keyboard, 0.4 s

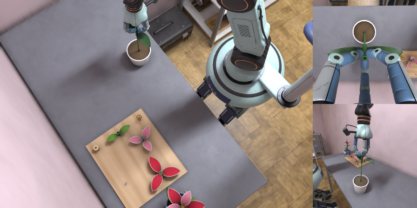R -81 1091 633, -1 100 0, 9 0 -100, 8, tips 0 -12 146, 11 5 146, -11 6 145. Base. Camera 2160, 0 96 29, 100 0 0

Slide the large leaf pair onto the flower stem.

> a1 f47 w3 x8
